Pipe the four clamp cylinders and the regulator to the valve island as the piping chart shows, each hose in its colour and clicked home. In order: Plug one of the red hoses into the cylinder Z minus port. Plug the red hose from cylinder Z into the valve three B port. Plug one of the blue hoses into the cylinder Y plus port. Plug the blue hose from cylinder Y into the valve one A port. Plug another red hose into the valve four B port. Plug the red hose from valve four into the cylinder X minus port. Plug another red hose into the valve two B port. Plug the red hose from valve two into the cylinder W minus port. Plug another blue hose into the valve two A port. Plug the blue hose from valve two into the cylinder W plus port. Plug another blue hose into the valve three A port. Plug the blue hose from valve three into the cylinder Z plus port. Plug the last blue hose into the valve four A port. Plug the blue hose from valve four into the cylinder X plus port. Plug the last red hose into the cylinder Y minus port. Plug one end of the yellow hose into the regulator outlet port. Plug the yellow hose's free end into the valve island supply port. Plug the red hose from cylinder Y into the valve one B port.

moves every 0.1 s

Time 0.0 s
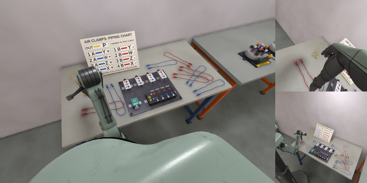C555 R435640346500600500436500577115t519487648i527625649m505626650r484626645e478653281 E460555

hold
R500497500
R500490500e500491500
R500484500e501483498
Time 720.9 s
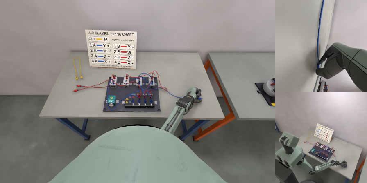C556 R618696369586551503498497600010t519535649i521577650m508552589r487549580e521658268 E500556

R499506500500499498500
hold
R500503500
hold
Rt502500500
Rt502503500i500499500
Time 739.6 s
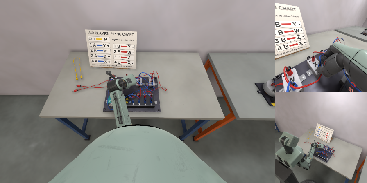C556 R482681395476587542585497553001t518542648i521571650m508553583r487551573e495658272 E500556

R500497499t502490500i499509500r500498508
R501494498t502491500i499508500m500499504
R503490496t500497500i499503500m500500502
R504484493t500501500
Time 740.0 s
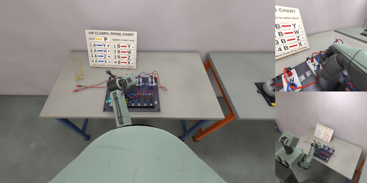C556 R483678394476587543585497553014t520533648i520579650m508552589r487548580e495658272 E500556

R505475491i500499500
R506470490
R506468490i500499500
R506470491
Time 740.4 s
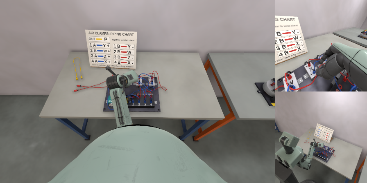C556 R485664390476587543585497553012t520535648i520578650m508552589r487548580e495658273 E500556

R504478494
R502486497
R501494499
hold
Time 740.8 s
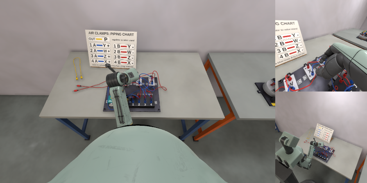C556 R486659388476587543585497553011t520535648i520578650m508552589r487548580e495657274 E500556

R500500500
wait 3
Rt500499501i500502501
Rt499489503i499513503
Rt499472503i498530502
Rt500460499i499539498
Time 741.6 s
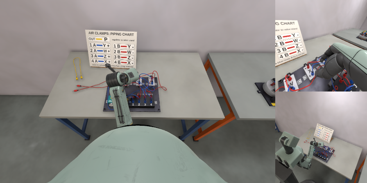C556 R486659388476587543585497553021t519529650i520586652m508552590r487548580e495657274 E500556

Rt500463496i500533495
hold
Rt500490498
hold
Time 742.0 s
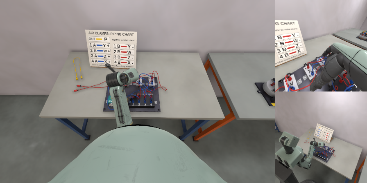C556 R486659388476587543585497553083t519487647i519625648m508552590r487548580e495657274 E500556

hold
Ri500498501
R499500500499498500500t500504501i500490502
R498500500499495499500t500507501i500486502
R496499501498491499500t500510501i500486501
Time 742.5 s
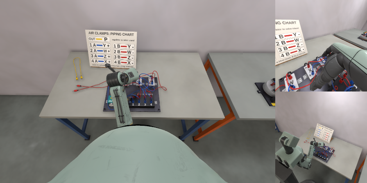C556 R486659388475588541583497556074t519491648i519615650m508552590r487548580e495657274 E500556

R494500501497487498500t500510500i500489500
R491499501497482497500t500511500i500490499
R489499501497479497500t500511500i500489493
R489499502496477496500t500510499i501489487
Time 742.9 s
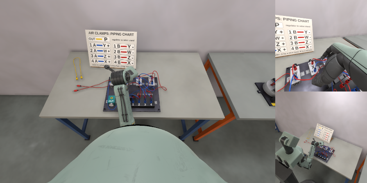C556 R482659388470591529566497575053t519504649i520600648m508552590r487548580e497657276 E500556

R488499502496476495500t500510495i502490483
R487499502497476495500t501511487i502491487
R486500501498476496500t502511482i502491493
R486500501498475495500t502509485i502491498
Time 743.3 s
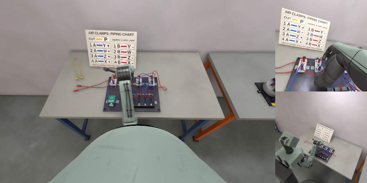C556 R476659388470594515537498593034t520517641i522588631m508552590r487548580e498655280 E500556

R486499501498475495500t501508492i501494500
R486499501499476495500t501509497i501495500
R486499501500476494500t500509499i500496500
R486500500500476494500
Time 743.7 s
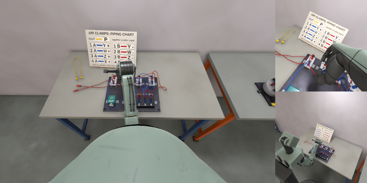C556 R470659388476597501495498600017t522529629i523580631m508552590r487548580e498653287 E500556

R486500500501476495500t500502500
R485500500501476495500t500501500
R485499500501476495500t500501500
R485500499502476495500t500500499i500499499
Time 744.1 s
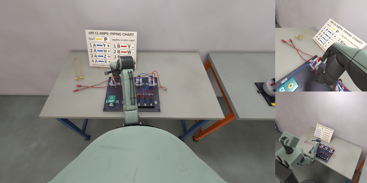C556 R464659388485599496463498593014t522532629i523578631m508552590r487548580e497649293 E500556

R485500499503476495500t501504498i501495498m500500498r500500498
R485499498504476495500t500502500i500501500m499500500r499500500
R486499498504476496500i500501501m500500501r500500501
R485500499504476496500m500500501r500500501
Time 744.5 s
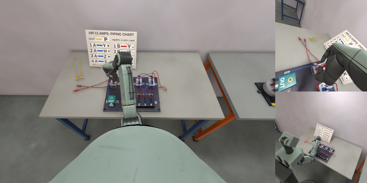C556 R458659387495600497431499572010t522535628i524577630m508552589r486548579e496646298 E500556

R483500499505476496500
R480499498506476497500
R476498497507477497500
R471497498508478497500
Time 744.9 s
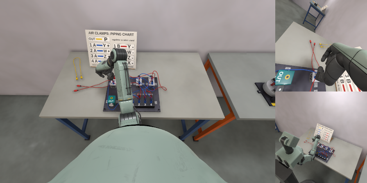C556 R448659387501600506407499537011t522535629i523578631m508552590r487548580e492643303 E500556

R467496498510477497500
R466497497510477498500
R465497496509478499500
R467498493507478500500
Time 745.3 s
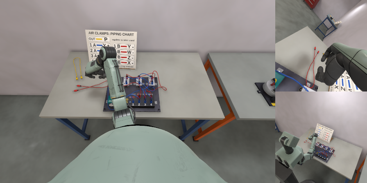C556 R433657386500598522400500502011t522535629i523578631m508552590r487548580e485640305 E500556

R470499491505477501500
R473500489503476501500
R475502487501475501500
R475502485499475500500
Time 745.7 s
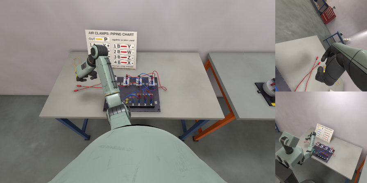C556 R420658381491596525406500465011t522535629i523578631m508552590r487548580e479636309 E500556

R476502485498476499500
R476502485498477499500
R476502485498478499500
R476502485498481499500
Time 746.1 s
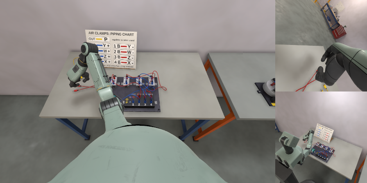C556 R410659375485597519422500437011t522535629i523578631m508552590r487548580e472628314 E500556

R477501485498484499500
R476501485498488498500
R476501485498492497500
R476501486497494497500
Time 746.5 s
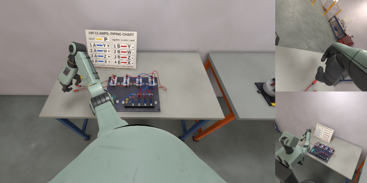C556 R398660367484598512439500421011t522535629i523578631m508552590r487548580e463621315 E500556

R476501486497494497500
R477500486498495496500
R479500487498495497500
R482500488498496498500
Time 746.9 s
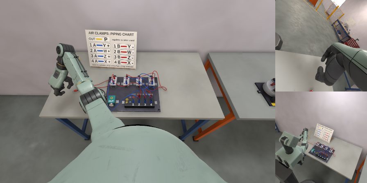C556 R388660361489599507446500416011t522535629i523578631m508552590r487548580e454614316 E500556

R485500491499497498500
R490500494499498498500
R494500496
R497500499500499500500
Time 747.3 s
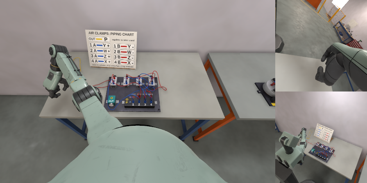C556 R383660358492600505449500414011t522535629i523578631m508552590r487548580e450610316 E500556

hold
hold
hold
hold
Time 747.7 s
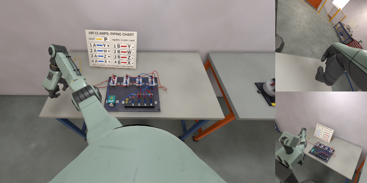C556 R383660358492600505450500413011t522535629i523578631m508552590r487548580e450610316 E500556

B503500500
B512500500
B525500500
B537500500
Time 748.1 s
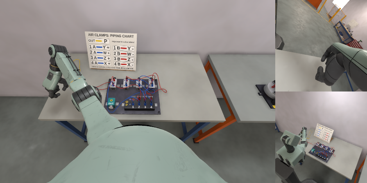C556 R382660358492599506450501413011t522535629i523578631m508552590r487548580e450610315 E500556

B545500500
B550500500
B552500500
B548500500
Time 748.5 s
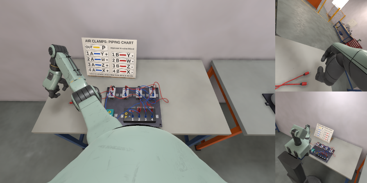C556 R383660358492600505450500413011t522535629i523578631m508552590r487548580e450610313 E500556

B542500500
B532500500
B520500500
B508500500
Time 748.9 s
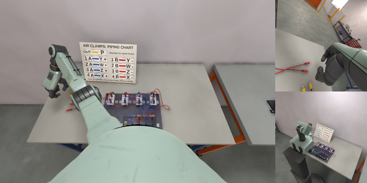C556 R383661357492600504450500413011t522535629i523578631m508552590r487548580e450609314 E500556

hold
hold
hold
hold
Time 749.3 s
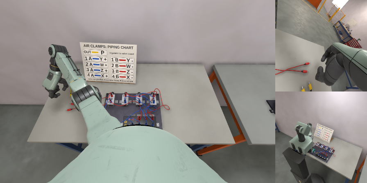C556 R383660358492600505450500413011t522535629i523578631m508552590r487548580e450610316 E500556

hold
hold
hold
hold
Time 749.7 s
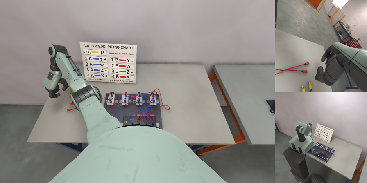C556 R383660358492600505450500413011t522535629i523578631m508552590r487548580e450610316 E500556

hold
R500503501
R500506500
R500510500
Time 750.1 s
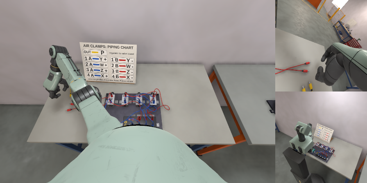C556 R382662358492600505450500414011t522535629i523578631m508552590r487548580e450610316 E500556

R500514500
R500517500
R500520501
R500519501
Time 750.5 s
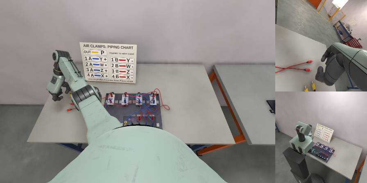C556 R382669358492600505450500413011t522535629i523578631m508552590r487548580e450609316 E500556

R500515500
R500511500
R500507500
hold
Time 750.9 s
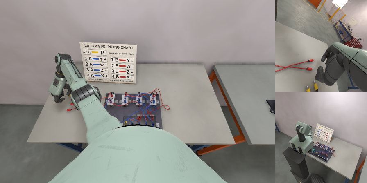C556 R382675358492600505450500413011t522535629i523578631m508552590r487548580e449609316 E500556

hold
R500500500
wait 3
R500504500501500501500
R500509500502500503500
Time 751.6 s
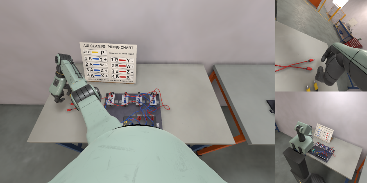C556 R382675358491599506450500413011t522535629i523578631m508552590r487548580e450609316 E500556

R500517499503500505500
R500524499504500506500
R501529499504499508500
R501531499505499509500
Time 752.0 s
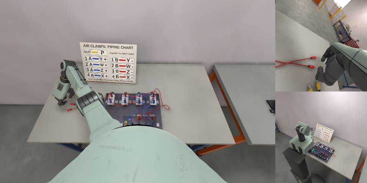C556 R382684358484598510450500413011t522535629i523578631m508552590r487548580e453617313 E500556

R500530499504500508500
R500525499503500506500
R500518500503500504500
R501514500502500502500
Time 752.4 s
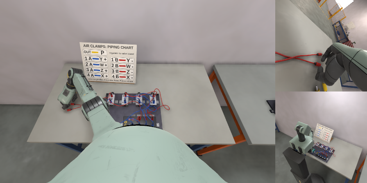C556 R381697358473595516451500413011t522535629i523578631m508552590r487548580e457623310 E500556

R501509500501500501500
R500504500
hold
hold
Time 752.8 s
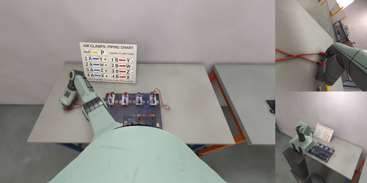C556 R382699358472595516451500413011t522535629i523578631m508552590r487548580e457623310 E500556

R500500500
hold
hold
R500501500
